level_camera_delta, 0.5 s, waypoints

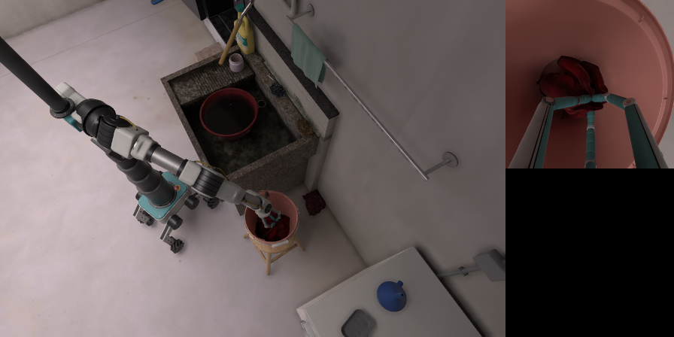R -17 1593 437, 35 93 -9, 61 -29 -74, 7, tips 0 -4 197, 6 7 199, -13 10 197. Base. Camera 2230, -8 90 42, 100 9 0

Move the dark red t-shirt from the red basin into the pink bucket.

R503539496501502501556t500536480i452469466m541473475
